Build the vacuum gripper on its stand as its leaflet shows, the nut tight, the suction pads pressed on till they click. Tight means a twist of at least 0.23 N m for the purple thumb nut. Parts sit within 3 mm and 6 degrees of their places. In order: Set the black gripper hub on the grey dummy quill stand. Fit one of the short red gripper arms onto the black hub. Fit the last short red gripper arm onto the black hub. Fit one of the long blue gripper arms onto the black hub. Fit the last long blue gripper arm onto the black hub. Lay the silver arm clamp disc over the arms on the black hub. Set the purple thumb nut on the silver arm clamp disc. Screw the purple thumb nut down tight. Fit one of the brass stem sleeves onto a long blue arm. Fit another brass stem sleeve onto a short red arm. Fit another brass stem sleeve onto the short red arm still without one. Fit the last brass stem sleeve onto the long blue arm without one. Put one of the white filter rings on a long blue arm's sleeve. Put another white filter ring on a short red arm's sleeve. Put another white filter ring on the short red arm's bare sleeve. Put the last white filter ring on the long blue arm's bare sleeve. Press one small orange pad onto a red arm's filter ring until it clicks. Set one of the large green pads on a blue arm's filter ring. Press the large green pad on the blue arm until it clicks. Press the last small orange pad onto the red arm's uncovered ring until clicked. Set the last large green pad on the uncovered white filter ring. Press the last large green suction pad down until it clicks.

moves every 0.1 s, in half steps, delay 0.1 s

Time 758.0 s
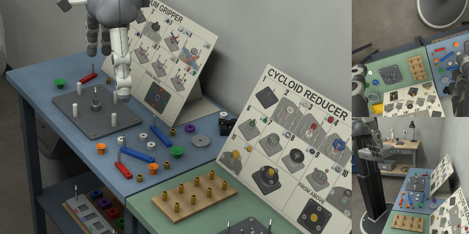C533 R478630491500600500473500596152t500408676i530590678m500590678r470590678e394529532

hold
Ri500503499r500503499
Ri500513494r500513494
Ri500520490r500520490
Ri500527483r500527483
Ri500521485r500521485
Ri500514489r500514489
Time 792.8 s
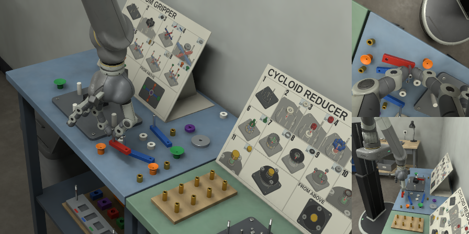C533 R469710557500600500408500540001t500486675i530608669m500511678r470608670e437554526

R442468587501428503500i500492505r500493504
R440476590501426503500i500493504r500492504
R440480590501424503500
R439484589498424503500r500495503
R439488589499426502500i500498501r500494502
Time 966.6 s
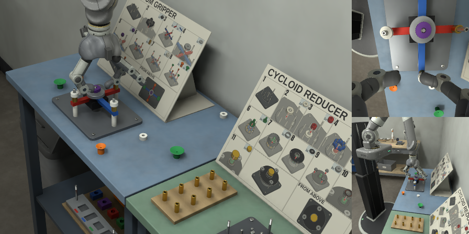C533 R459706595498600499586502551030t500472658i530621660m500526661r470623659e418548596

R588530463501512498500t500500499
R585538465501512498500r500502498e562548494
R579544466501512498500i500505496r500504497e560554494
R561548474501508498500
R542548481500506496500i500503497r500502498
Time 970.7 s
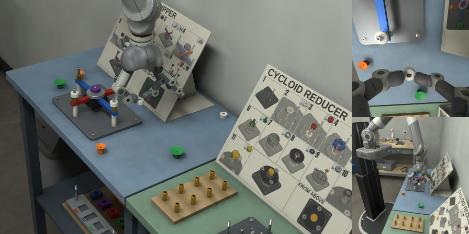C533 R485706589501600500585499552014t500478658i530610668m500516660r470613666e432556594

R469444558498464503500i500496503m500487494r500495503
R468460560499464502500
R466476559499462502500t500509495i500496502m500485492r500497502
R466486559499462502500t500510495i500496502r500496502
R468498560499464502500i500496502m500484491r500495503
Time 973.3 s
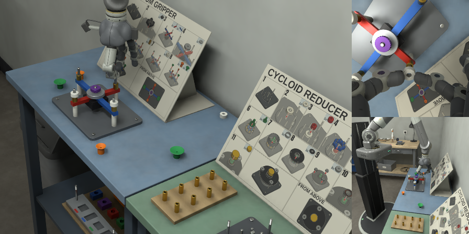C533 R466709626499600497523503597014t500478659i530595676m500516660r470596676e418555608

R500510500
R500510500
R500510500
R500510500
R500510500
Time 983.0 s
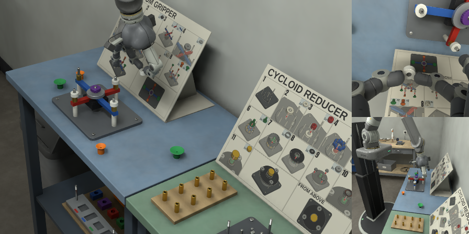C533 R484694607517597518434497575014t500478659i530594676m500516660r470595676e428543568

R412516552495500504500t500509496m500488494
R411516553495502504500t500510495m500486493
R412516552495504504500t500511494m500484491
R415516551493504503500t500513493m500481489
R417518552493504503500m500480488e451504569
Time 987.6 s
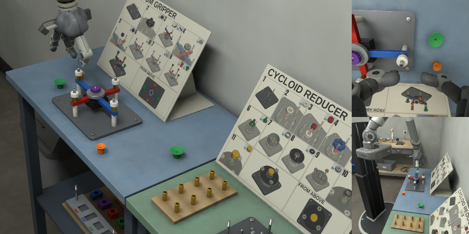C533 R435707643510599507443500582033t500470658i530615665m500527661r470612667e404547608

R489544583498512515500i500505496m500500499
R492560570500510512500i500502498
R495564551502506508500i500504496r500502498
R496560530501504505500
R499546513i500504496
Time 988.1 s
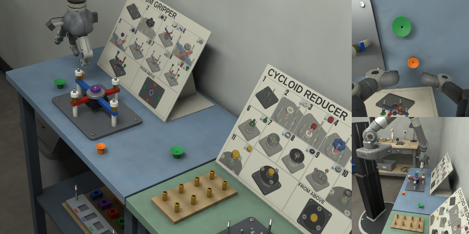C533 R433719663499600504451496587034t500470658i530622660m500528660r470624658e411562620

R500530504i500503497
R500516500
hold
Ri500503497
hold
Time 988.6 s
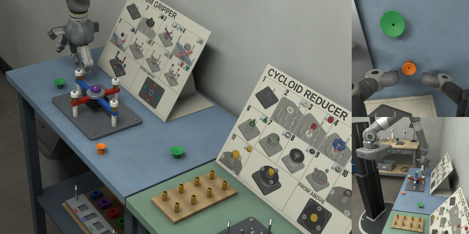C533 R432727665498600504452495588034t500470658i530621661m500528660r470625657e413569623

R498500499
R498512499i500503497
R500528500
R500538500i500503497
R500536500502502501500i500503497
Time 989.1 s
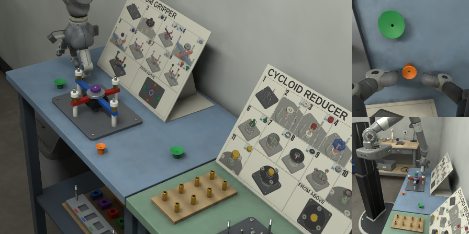C533 R432731665498600504452495588034t500470658i530619662m500528660r470625657e414571625

R500528500i500503497
R501520498500500500500i500503497
R500510500
Ri500505496
hold
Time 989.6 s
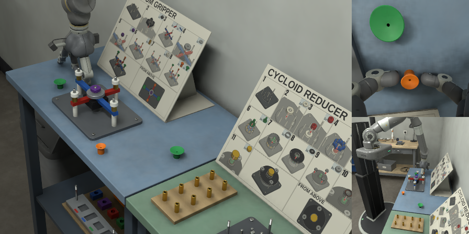C533 R432737665497600505453495588034t500470658i530616665m500528660r470625657e416577627

hold
Rt500505500i500506494m500495500
R500500500500502500500
Rm500495500
Rt500503500i500504496m500495500
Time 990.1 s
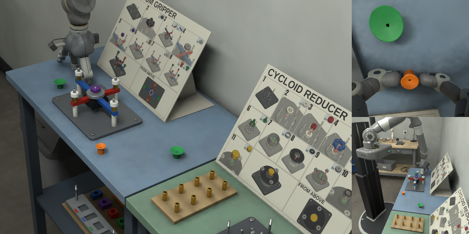C533 R432737665497600505453495588027t500473658i530620661m500524660r470625657e416576627

Rt500503500m500495500
Rt500503500m500495500
Rt500504500m500495500
Rt500504500m500495500
Rt500499500m500499500
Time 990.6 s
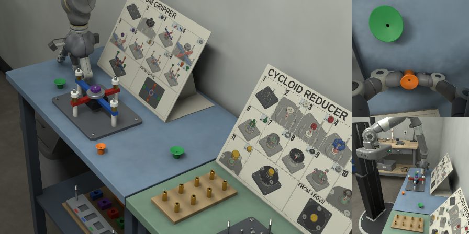C533 R432737665497600505454495588017t500477658i530620661m500517660r470625657e416576627

Rt500500499i500504496m500497498r500498502
Rt500502498i500501500m500495497r500493506
Rt500504497i500496503m500494496
Rt500504498i500493505m500495497r500492506
R501494498t500505499i500492506m500494498r500492506
R502472497i500492505r500492506
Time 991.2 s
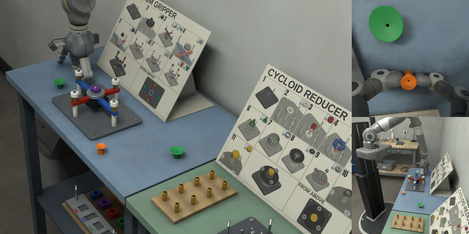C533 R432737665497600505454495588012t500478657i530616664m500514658r470617663e416577627

R504446493500498500500i500492505r500492505e489456479
R517424480502498501500t500504499i500492505m500494498r500492505e493438461
R533416462t500504499i500492505r500492505
R547424442501502503500t500505498i500493504m500493497r500492505
R556436431r500493504
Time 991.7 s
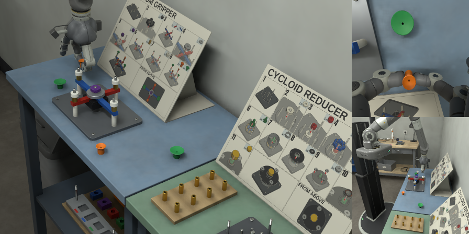C533 R436721660497600506453494588009t500480657i530604672m500513659r470605671e415564618

R565450425502502501500
R567462421502502501500i500498501
R569474418501502503500
R569482418501502503500
R561490427502502501500
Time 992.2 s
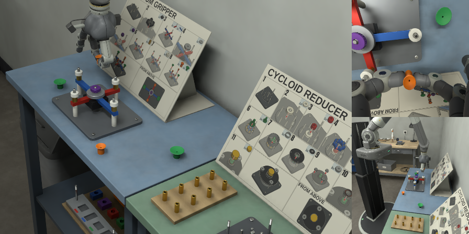C533 R453708640496600508454491588008t500481657i530599675m500513659r470599675e424553598

R551498440502502501500
R534510460
R518516478
R507512493
hold
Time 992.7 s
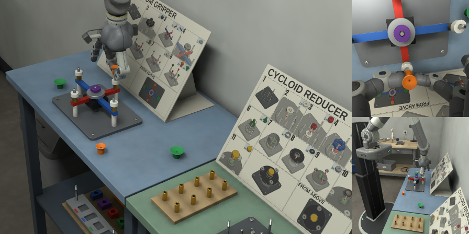C533 R465709626495599509455490589009t500481657i530598675m500513659r470599675e433553587

hold
hold
hold
R500502500501500498500
R498504499
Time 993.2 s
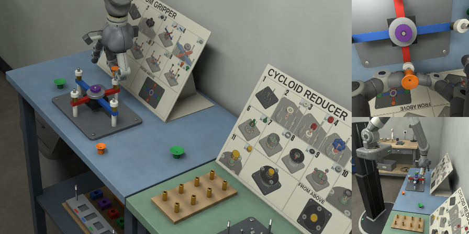C533 R465709625495599509455490589012t500480657i530598675m500515660r470599675e433554587

R498504499501500498500
R499504502
R499508502
R500510500t500505498i500499500m500490495r500499500
R501510498
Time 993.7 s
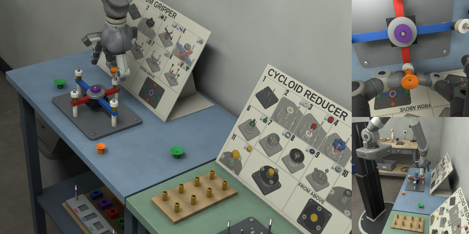C533 R465711626497599510455490589012t500480657i530598675m500515660r470599675e433554588

R500512500i500498500r500499500
R500510500i500497501r500497501
R500508500
hold
hold
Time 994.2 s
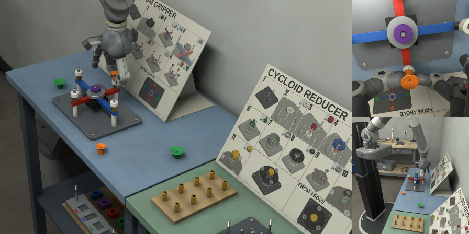C533 R465713626497599510455490589012t500479658i530595676m500515660r470595676e435556589

R500504500t500507498i500502499m500487494r500502499
R500506500t500511495i500505498m500481489r500504498
R500510500t500515493i500503499m500475485r500503499
R498514499502500501500i500501500r500501500
R498516499i500498501m500476486r500498501
R498518499i500497501r500497501
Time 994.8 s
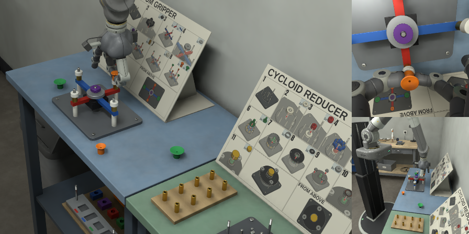C533 R465714626497599510455490589010t500480657i530598675m500514659r470598675e436557588

hold
hold
R497506501
R497500501
R498500499
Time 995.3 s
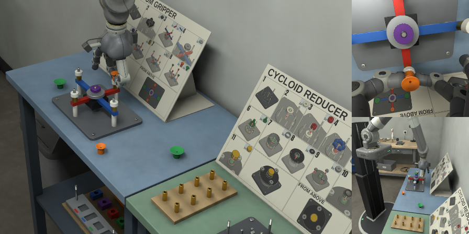C533 R465714625497599510455489589010t500481656i530595676m500515659r470595676e436557588

hold
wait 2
Rt500507497m500487494
R498500499t500500499m500499500
Rt500498500m500501500
Rt500497500m500502500
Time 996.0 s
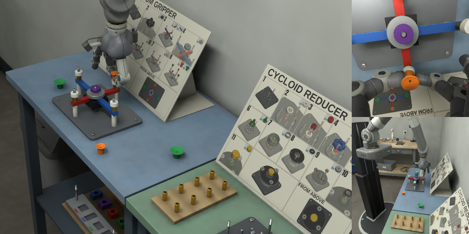C533 R465714625496599510455489589013t500480657i530595676m500516660r470595676e436557588

Rt500497500m500503499
Rt500492500i500509496m500509499r500508496
Rt500482503i500517491m500517499r500517491
R500498500t500483502i500517490m500514500r500517490
R503478499t500492502i500516489r500516489
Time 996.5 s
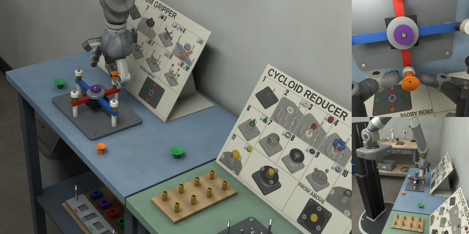C533 R465714625496599510455489589037t500468658i530607670m500529659r470607670e436557588

R507458493t500499500i500514489r500514490e474470489
R523450470i500511492e478468475
R540452447498500499500t500501499r500506495e490472459
R555466428497500501500i500503498
R561480420497500501500r500502498
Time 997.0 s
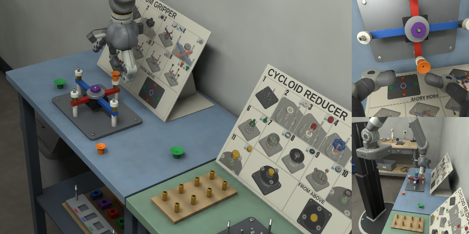C533 R471703617497599510455490589047t500464658i530624657m500534660r470623659e432550582

R563494416
R562500418497498501500r500504496
R564508418i500501499
R564512418497500498500
R562520418497500498500r500504496
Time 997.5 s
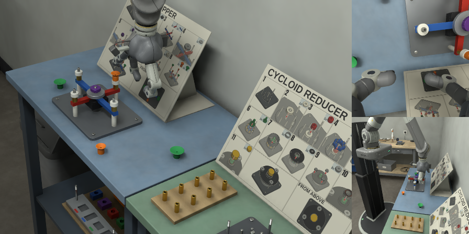C533 R489702594496600508454491588046t500464658i530624658m500534660r470622660e438551568

R561524420
R560532422498498499500e537538471
R559538423e537542474
R554548430497500498500e541550471
R550556434497500498500
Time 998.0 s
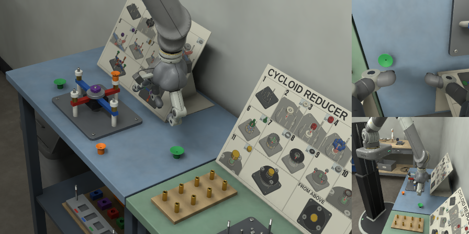C533 R505711572497600506453493588046t500464658i530623658m500534660r470622660e448561558

R537560450
R525558466
R512546484
R503530495
R501514498
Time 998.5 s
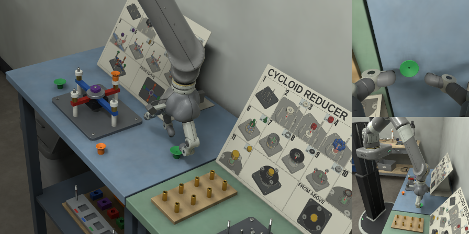C533 R513726562497600505453494588046t500464658i530623658m500534660r470622660e458575552

R500504500
hold
hold
R499514502
R500530504
R501538503498500499500
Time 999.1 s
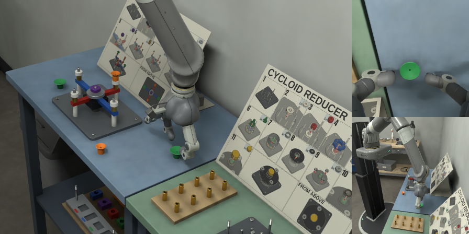C533 R513729562497600505453494588046t500464658i530623658m500534660r470622660e459577552

R501536503
R499526502
R500518500
hold
R500502500
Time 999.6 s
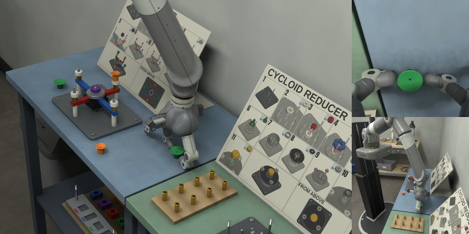C533 R513736563498600504453495588046t500464658i530623658m500534660r470622660e462584553

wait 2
Rt500504500m500496500r500503497
hold
R498500499500502500500m500496500
Rt500506500m500496500
R500500500m500496500
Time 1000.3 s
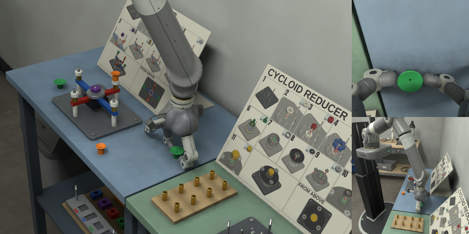C533 R513737563498600504453495588040t500467658i530623658m500530660r470621660e462584553

Rm500496500
Rt500503500m500496501
Rt500503500m500496501
Rt500503500m500495500
Rt500503500m500495500
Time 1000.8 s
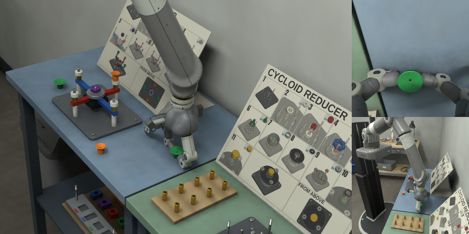C533 R513737563498600504454495588028t500472658i530623658m500524660r470621660e462584553

Rt500504500m500495500
Rm500495500
Rt500504500m500495500
Rt500504500m500495500
Rt500500499m500499499
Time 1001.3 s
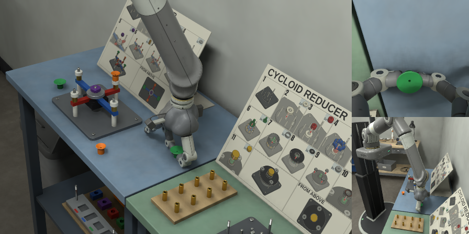C533 R513737563498600504454495588018t500476658i530623658m500518660r470621660e462584553

Rt500501498i500499500m500496497r500502498
Rt500503497i500495504m500493495r500498502
R500496500t500505498i500492506m500492496r500494505
R499472502500498500500t500506498i500493505m500492497r500492506
R496444502i500496503r500492506
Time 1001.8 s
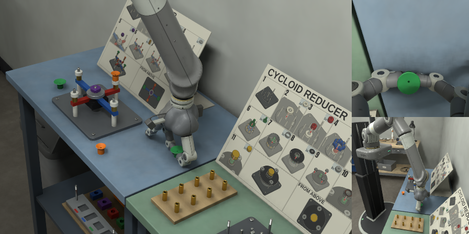C533 R513736563498600504454495588012t500478657i530615665m500514658r470618663e462584553

R485418509500498500500i500499501r500494504
R472406518502496501500t500506498m500492497r500495503e455420512
R456406529i500501499r500496503e447418517
R444416538501496503500m500491497r500494503
R431432547501494503500
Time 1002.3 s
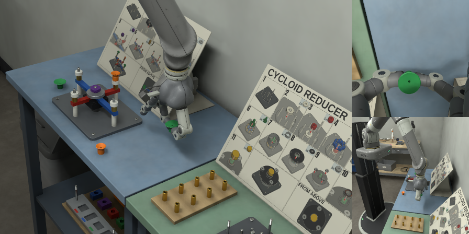C533 R507715567498600505451495587010t500480657i530608670m500514659r470608670e452565555

R424446552501492503500i500497502m500491496r500500499
R416464557502492504500i500495503r500506496
R411478561502492504500
R410496560502492504500
R412510559502492504500i500498501m500491495
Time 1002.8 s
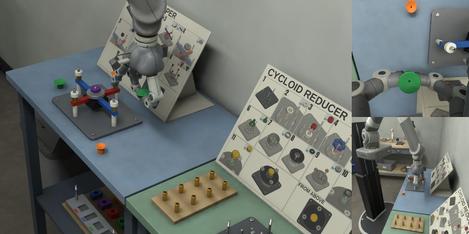C533 R485702581497600506445493583010t500480657i530604672m500514660r470602674e437549560

R424522552502494504500
R440530541502494501500i500498501
R464532525502496501500
R481526512i500498501
R493514503
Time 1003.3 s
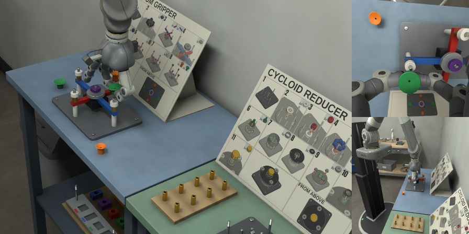C533 R467708594495600507441491580010t500480657i530602674m500513660r470603674e436549567

hold
R500500500i500498501m500490495
hold
hold
R502502501497500501500
R502504501495500501500
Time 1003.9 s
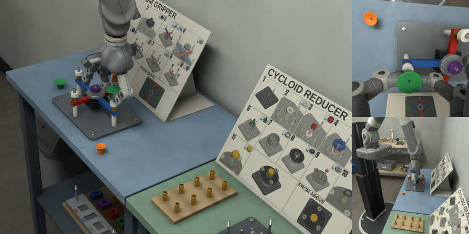C533 R466710594494600508441490580012t500479658i530599675m500515660r470603674e437550568

R502504501
R502504501497500501500
R500506500
R500510500
R500512500
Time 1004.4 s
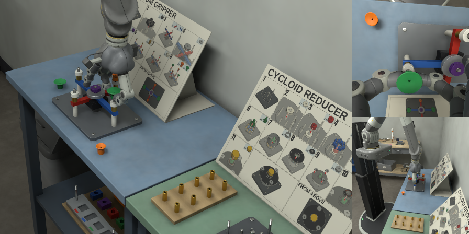C533 R467711594493600505441492580012t500479658i530599675m500515660r470603674e437551571

R500512500
R500510500
R500510500
hold
R500500500
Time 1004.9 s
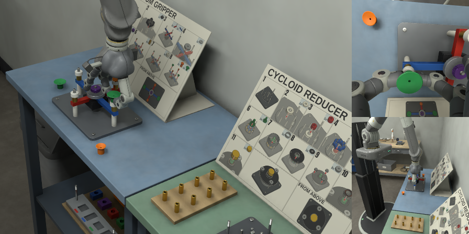C533 R467714594494600505441492580012t500479657i530599675m500515660r470603674e439553572

hold
R500500500
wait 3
Rt500504498i500499500m500492496r500504498
Rt500501499m500497499r500501499
Rt500499500i500501500m500501500r500499500
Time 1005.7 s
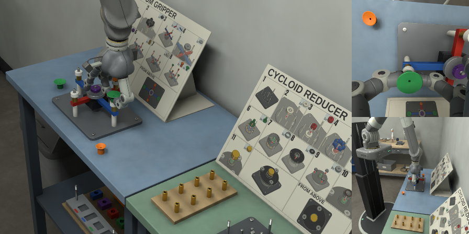C533 R467714594494600505441492580012t500479658i530599675m500515660r470603674e439553572

Rt500498500i500501500m500502500r500499501
Rt500497500m500503500
Rt500495500i500501499m500505500r500502499
Rt500486501i500513492m500514499r500511493
Rt500487501i500515491m500515499r500515489
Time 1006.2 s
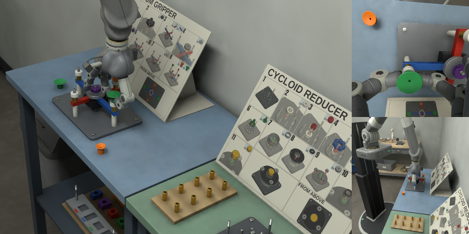C533 R467714595493600505441492580019t500476658i530599675m500519661r470603673e439553572

Rt500491501i500515490m500511500r500514490
Ri500511492r500510492
R500496500t500499500i500509492r500508493
R500478500i500509492
R498462499i500505496
